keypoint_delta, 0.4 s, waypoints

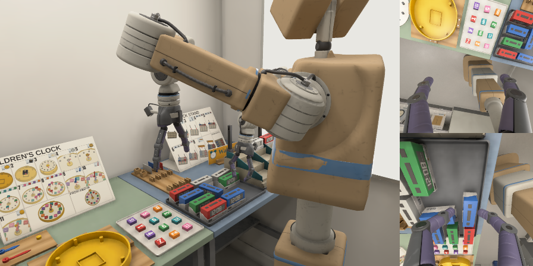R 150 528 1122, -16 98 -15, 67 -1 -74, 44, tips 0 -30 146, 0 30 146. L -88 297 780, 0 100 0, 50 0 87, 126, tips 0 75 146, 0 -74 147. Base. Camera 636, -1 29 96, 100 3 0

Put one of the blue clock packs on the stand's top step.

R472516457489498497495498489t500500500 L500500499499500501499500501 B500500500
